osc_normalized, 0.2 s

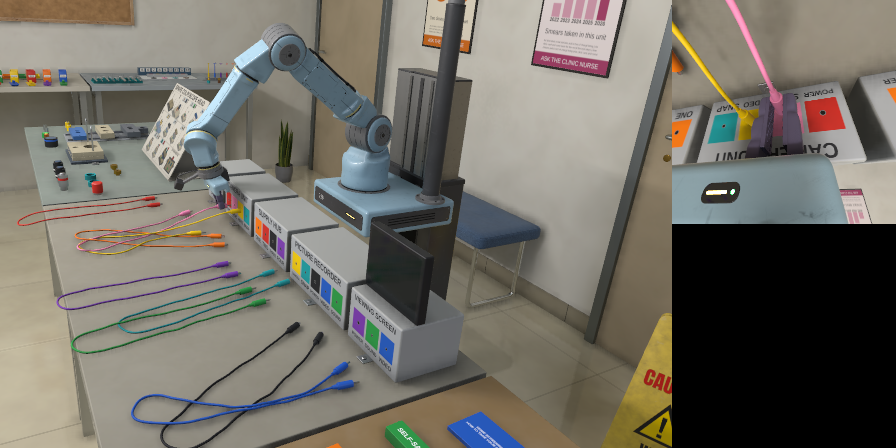R 524 -29 59, -25 0 -97, 0 -100 0, 11. Base. Camera 1022 1463 630, -48 -80 -37, -87 49 7

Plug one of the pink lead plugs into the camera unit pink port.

[0.000, 0.000, 0.000, 0.000, 0.000, -0.015, 1.00, 0.000, 0.000, 0.000]
